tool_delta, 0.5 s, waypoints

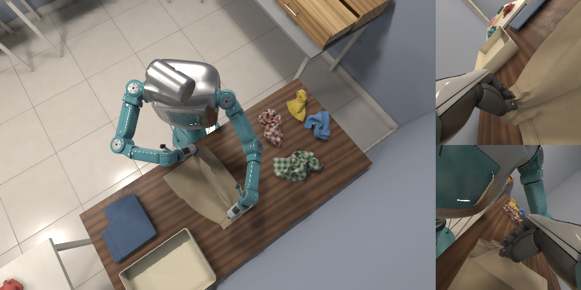R -139 1300 352, 13 99 8, 86 -15 48, 0, tips 14 34 125, 21 48 125, 5 50 126. L 89 1406 25, 6 100 -5, 72 0 70, 0, tips 16 -37 125, 22 -49 125, 8 -51 124. Base. Camera 1487, 0 96 29, 100 0 0

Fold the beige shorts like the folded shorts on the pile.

R492434525493500498500t506541479i497476487m500486491 L501490506493495501500t505460479i495527485m497511494 B500500500
